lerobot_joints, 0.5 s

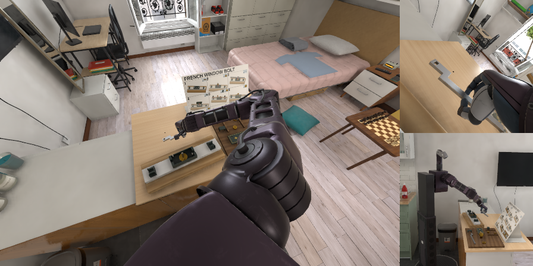R joints 37 68 -70 111 22 -52 78, 446 -291 99, 1 4 -100, 98 -22 0, 3, tips 15 27 90, 15 48 92, 6 38 53, -9 35 47, -18 35 43. Torso joints 799. Base. Head -48 55. Camera 99 -57 689, 38 -42 -82, -74 -67 0
{"j1.pos": 36.7, "j2.pos": 68.2, "j3.pos": -70.5, "j4.pos": 111.2, "j5.pos": 21.8, "j6.pos": -52.1, "j7.pos": 78.4, "grip.pos": 4, "thumb_x.pos": 14.7, "thumb_y.pos": 27.2, "thumb_z.pos": 90.1, "index_x.pos": 15.3, "index_y.pos": 47.7, "index_z.pos": 91.9, "middle_x.pos": 5.6, "middle_y.pos": 37.8, "middle_z.pos": 52.9, "ring_x.pos": -8.7, "ring_y.pos": 35.4, "ring_z.pos": 47.1, "little_x.pos": -18.3, "little_y.pos": 34.8, "little_z.pos": 43.1, "t1.pos": 799.2, "forward.pos": 0.0, "left.pos": 0.0, "turn_left.pos": 0.0, "pan.pos": -47.9, "tilt.pos": 54.9}

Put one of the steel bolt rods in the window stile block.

{"j1.pos": 34.4, "j2.pos": 77.1, "j3.pos": -68.8, "j4.pos": 122.0, "j5.pos": 20.8, "j6.pos": -57.9, "j7.pos": 85.2, "grip.pos": 0, "thumb_x.pos": 15.6, "thumb_y.pos": 34.0, "thumb_z.pos": 86.9, "index_x.pos": 16.4, "index_y.pos": 40.9, "index_z.pos": 88.1, "middle_x.pos": 5.6, "middle_y.pos": 37.8, "middle_z.pos": 52.9, "ring_x.pos": -8.9, "ring_y.pos": 35.5, "ring_z.pos": 46.8, "little_x.pos": -18.0, "little_y.pos": 34.9, "little_z.pos": 43.3, "t1.pos": 799.2, "forward.pos": 0.0, "left.pos": 0.0, "turn_left.pos": 0.0, "pan.pos": -47.9, "tilt.pos": 55.0}
